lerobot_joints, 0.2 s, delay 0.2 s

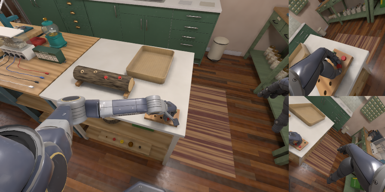R joints 72 90 -51 122 82 -98 46, 402 -259 364, 0 0 -100, 100 0 0, 96, tips 15 -12 123, 21 106 124, 4 106 125, -13 107 122, -28 104 102. L joints 28 57 -96 87 34 -53 41, 504 -2 37, 0 0 -100, -85 53 0, 13, tips 15 -31 124, 24 -59 125, 6 -59 125, -10 -41 64, -21 -40 58. Torso joints 632. Camera 108 20 669, 62 18 -77, 27 -96 0
{"right_j1.pos": 71.7, "right_j2.pos": 90.2, "right_j3.pos": -51.5, "right_j4.pos": 121.8, "right_j5.pos": 82.3, "right_j6.pos": -98.1, "right_j7.pos": 45.8, "right_grip.pos": 100, "right_thumb_x.pos": 14.9, "right_thumb_y.pos": -12.0, "right_thumb_z.pos": 123.1, "right_index_x.pos": 21.1, "right_index_y.pos": 105.7, "right_index_z.pos": 124.2, "right_middle_x.pos": 3.9, "right_middle_y.pos": 106.3, "right_middle_z.pos": 125.3, "right_ring_x.pos": -12.5, "right_ring_y.pos": 106.7, "right_ring_z.pos": 121.6, "right_little_x.pos": -28.1, "right_little_y.pos": 104.4, "right_little_z.pos": 102.2, "left_j1.pos": 28.1, "left_j2.pos": 56.9, "left_j3.pos": -96.5, "left_j4.pos": 87.4, "left_j5.pos": 33.6, "left_j6.pos": -52.7, "left_j7.pos": 40.9, "left_grip.pos": 14, "left_thumb_x.pos": 14.9, "left_thumb_y.pos": -30.8, "left_thumb_z.pos": 124.2, "left_index_x.pos": 23.7, "left_index_y.pos": -58.9, "left_index_z.pos": 125.3, "left_middle_x.pos": 6.3, "left_middle_y.pos": -59.0, "left_middle_z.pos": 125.1, "left_ring_x.pos": -10.0, "left_ring_y.pos": -40.5, "left_ring_z.pos": 64.5, "left_little_x.pos": -21.4, "left_little_y.pos": -39.5, "left_little_z.pos": 58.4, "t1.pos": 631.8}

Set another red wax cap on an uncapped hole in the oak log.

{"right_j1.pos": 71.7, "right_j2.pos": 90.1, "right_j3.pos": -51.6, "right_j4.pos": 121.9, "right_j5.pos": 82.2, "right_j6.pos": -98.1, "right_j7.pos": 45.9, "right_grip.pos": 100, "right_thumb_x.pos": 14.9, "right_thumb_y.pos": -12.0, "right_thumb_z.pos": 123.1, "right_index_x.pos": 21.1, "right_index_y.pos": 105.6, "right_index_z.pos": 124.3, "right_middle_x.pos": 3.9, "right_middle_y.pos": 106.3, "right_middle_z.pos": 125.3, "right_ring_x.pos": -12.6, "right_ring_y.pos": 106.7, "right_ring_z.pos": 121.6, "right_little_x.pos": -28.2, "right_little_y.pos": 104.3, "right_little_z.pos": 102.2, "left_j1.pos": 32.5, "left_j2.pos": 61.3, "left_j3.pos": -94.7, "left_j4.pos": 92.1, "left_j5.pos": 38.7, "left_j6.pos": -56.2, "left_j7.pos": 39.2, "left_grip.pos": 0, "left_thumb_x.pos": 15.8, "left_thumb_y.pos": -41.4, "left_thumb_z.pos": 121.4, "left_index_x.pos": 22.6, "left_index_y.pos": -52.0, "left_index_z.pos": 123.3, "left_middle_x.pos": 6.0, "left_middle_y.pos": -52.9, "left_middle_z.pos": 123.1, "left_ring_x.pos": -10.0, "left_ring_y.pos": -40.4, "left_ring_z.pos": 60.2, "left_little_x.pos": -20.7, "left_little_y.pos": -40.0, "left_little_z.pos": 54.9, "t1.pos": 632.8}
